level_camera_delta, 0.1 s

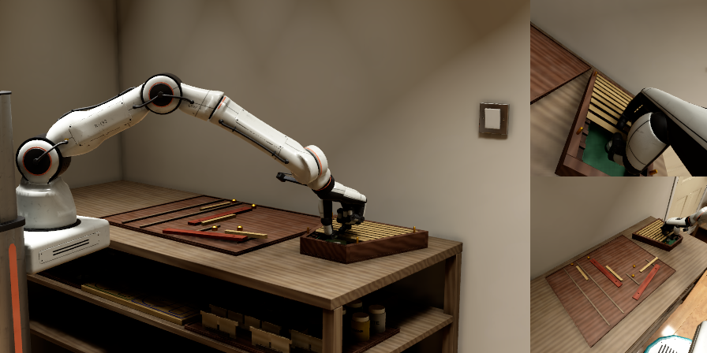R 211 549 2079, 10 99 13, 68 -16 72, 1, tips 25 50 155, 26 81 156, 9 64 89, -14 61 79, -31 59 72. Base. Camera 1414, 0 18 98, 100 0 0

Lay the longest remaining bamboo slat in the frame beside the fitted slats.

R500500500500500500504t500498500i500503500m500500500r499500500l501500501 B500500500
